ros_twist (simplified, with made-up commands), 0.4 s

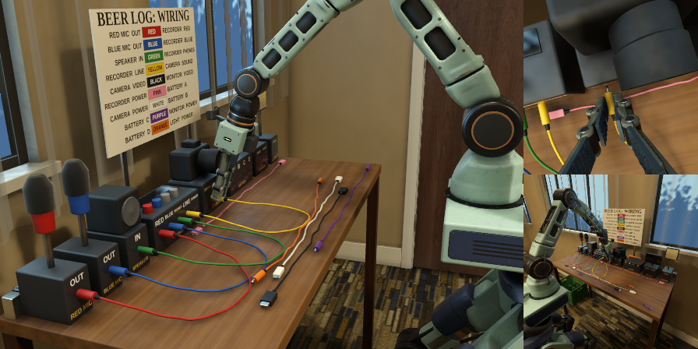R 614 9 65, 33 0 -94, -1 -100 0, 11. Base. Camera 87 1077 480, 35 -89 -30, -93 -35 -3

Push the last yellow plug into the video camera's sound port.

twist: {linear: {x: 0.025, y: 0.000, z: 0.000}, angular: {x: 0.00, y: 0.00, z: 0.00}}
gripper: {position: 0.000}
cmd_vel: {linear: {x: 0.000, y: 0.000}, angular: {z: 0.000}}
